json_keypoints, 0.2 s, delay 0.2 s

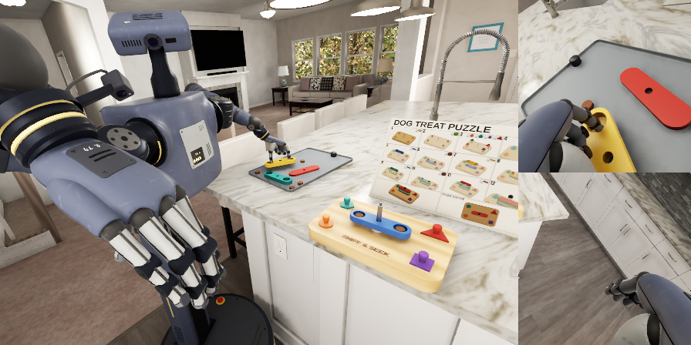R 366 -439 1233, 0 0 -100, 100 0 0, 96, tips 15 -12 123, 21 106 124, 4 106 125, -13 107 122, -28 104 102. L 205 525 961, 12 -17 -98, -81 -58 0, 49, tips 15 -3 124, 15 -90 126, 7 -43 69, -9 -40 61, -21 -40 55. Base. Camera 540 -584 1409, -35 85 -40, 94 34 -9
{"right": {"points": [365.7, -439.4, 1352.8, 307.7, -439.4, 1232.8, 423.7, -439.3, 1232.8], "thumb": [14.9, -12.0, 123.1], "index": [21.1, 105.6, 124.2], "middle": [3.9, 106.3, 125.3], "ring": [-12.5, 106.7, 121.6], "little": [-28.2, 104.4, 102.2]}, "left": {"points": [190.1, 545.3, 1077.8, 176.6, 504.8, 960.6, 232.5, 544.6, 960.5], "thumb": [14.6, -3.2, 124.4], "index": [15.1, -90.2, 125.7], "middle": [6.7, -43.3, 68.8], "ring": [-9.4, -40.2, 61.0], "little": [-20.7, -40.0, 55.3]}, "base": [0.0, 0.0, 0.000]}

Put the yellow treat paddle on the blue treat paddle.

{"right": {"points": [366.0, -439.5, 1352.7, 308.0, -439.5, 1232.7, 424.0, -439.4, 1232.7]}, "left": {"points": [252.1, 481.9, 1111.2, 239.5, 447.3, 993.9, 287.3, 471.8, 993.8], "thumb": [15.7, -25.3, 123.4], "index": [16.3, -68.9, 124.7], "middle": [6.7, -43.3, 65.3], "ring": [-9.9, -40.6, 57.5], "little": [-20.9, -40.5, 53.0]}, "base": [-0.1, 0.0, 0.000]}
